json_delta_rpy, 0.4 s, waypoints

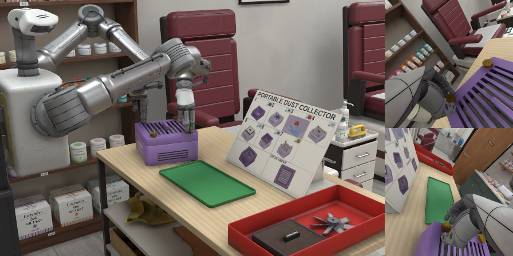R 616 -29 136, 0 1 -100, -53 -85 -1, 29, tips 15 28 134, 26 73 135, 7 73 135, -11 45 67. L 528 183 133, 0 0 -100, -43 -90 1, 18, tips 16 -33 134, 26 -67 135, 7 -67 135, -11 -45 62. Base. Camera -277 -1427 669, 52 80 -31, 84 -55 -1

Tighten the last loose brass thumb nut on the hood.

{"right": {"position": {"x": 0.6, "y": 0.3, "z": -0.6}, "rotation": {"roll": -0.8, "pitch": 0.0, "yaw": 52.5}, "grip": 0.25, "thumb": {"thumb_x": 1.0, "thumb_y": 3.0, "thumb_z": 0.0}, "index": {"index_x": 0.0, "index_y": -2.8, "index_z": 0.0}, "middle": {"middle_x": 0.2, "middle_y": -3.8, "middle_z": 0.2}, "ring": {"ring_x": 0.0, "ring_y": -0.7, "ring_z": 3.5}}, "left": {"position": {"x": -0.3, "y": 0.6, "z": 1.0}, "rotation": {"roll": 0.1, "pitch": -0.3, "yaw": -52.0}, "grip": 0.03, "thumb": {"thumb_x": 0.0, "thumb_y": -12.2, "thumb_z": -3.8}, "index": {"index_x": -1.2, "index_y": 6.8, "index_z": -2.3}, "middle": {"middle_x": 0.0, "middle_y": 4.8, "middle_z": -2.6}, "ring": {"ring_x": 0.0, "ring_y": -2.4, "ring_z": -2.2}}, "base": {"forward": 0.1, "left": 0.1, "turn_left": 0.0}}
